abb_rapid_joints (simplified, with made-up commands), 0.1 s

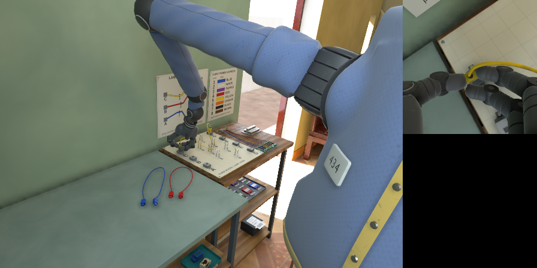R joints 111 40 123 101 36 -21 -54, 374 -996 54, 25 -42 -87, -97 -13 -22, 5, tips 0 -16 159, 15 17 160, -15 4 159. Torso joints 741. Base. Camera 399 287 684, -10 -91 -40, -100 9 5
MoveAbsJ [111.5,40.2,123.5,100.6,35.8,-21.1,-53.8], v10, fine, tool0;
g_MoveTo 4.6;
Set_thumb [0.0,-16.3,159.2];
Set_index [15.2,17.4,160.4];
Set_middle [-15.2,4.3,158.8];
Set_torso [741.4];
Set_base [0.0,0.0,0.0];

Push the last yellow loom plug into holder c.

MoveAbsJ [111.3,40.5,123.5,100.4,35.9,-21.0,-53.8], v20, fine, tool0;
g_MoveTo 0.0;
Set_thumb [0.0,-12.5,157.5];
Set_index [15.2,10.9,157.9];
Set_middle [-15.2,4.6,159.0];
